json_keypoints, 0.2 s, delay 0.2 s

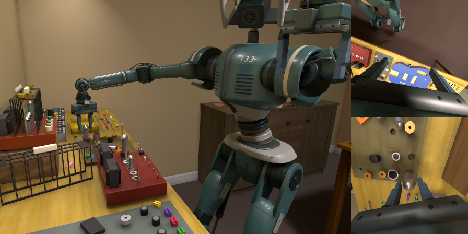R 481 -592 75, 0 1 -100, 98 17 0, 42. L 252 332 408, 0 0 -100, 0 100 0, 110. Base. Camera 767 612 437, -54 -80 -25, -83 56 2
{"right": {"points": [481.2, -592.4, 194.6, 450.4, -597.1, 74.7, 511.1, -586.4, 74.5]}, "left": {"points": [252.0, 332.0, 528.4, 252.1, 396.9, 408.3, 252.3, 266.9, 408.4]}, "base": [0.0, 0.0, 0.000]}

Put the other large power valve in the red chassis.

{"right": {"points": [481.1, -592.3, 185.6, 450.4, -597.1, 65.7, 511.1, -586.3, 65.6]}}
